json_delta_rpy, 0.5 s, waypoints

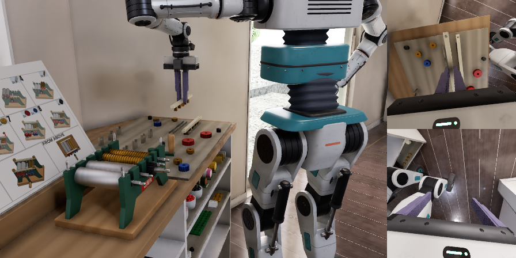R 165 -278 615, -30 14 -94, 4 -99 -16, 128. L 308 354 872, 0 0 -100, -64 -77 0, 13. Base. Camera -983 810 1175, 89 -35 -30, -37 -93 -2

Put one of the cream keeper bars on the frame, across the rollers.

{"right": {"position": {"x": 0.0, "y": -0.2, "z": 0.1}}, "left": {"position": {"x": -3.4, "y": -4.0, "z": 4.4}, "rotation": {"roll": 0.4, "pitch": 0.0, "yaw": -0.6}, "grip": 0.00}, "base": {"forward": 0.0, "left": 0.0, "turn_left": 0.1}}
